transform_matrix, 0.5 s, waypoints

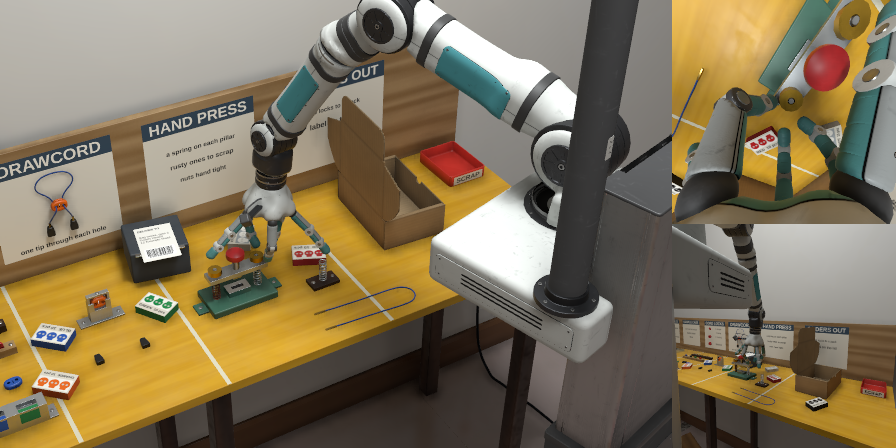R 654 119 93, 3 11 -99, 84 -54 -4, 36, tips 0 -27 147, 113 -36 129, 15 21 147, -15 21 146, -113 -36 129. Base. Camera -624 1204 1370, 57 -57 -59, -71 -71 0
matrix: 0.543 0.839 0.026 0.654 0.833 -0.543 0.106 0.119 0.103 -0.036 -0.994 0.093; gripper: 0.036; thumb: 0.000 -0.027 0.147; index: 0.113 -0.036 0.129; middle: 0.015 0.021 0.147; ring: -0.015 0.021 0.146; little: -0.113 -0.036 0.129
base: 0.000 0.000 0.000

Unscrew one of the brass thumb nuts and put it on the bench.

matrix: 0.533 0.846 0.023 0.658 0.841 -0.532 0.097 0.168 0.094 -0.032 -0.995 0.093; gripper: 0.035; thumb: 0.000 -0.026 0.146; middle: 0.014 0.022 0.147; ring: -0.015 0.020 0.147; little: -0.113 -0.037 0.129
base: 0.000 0.000 0.001
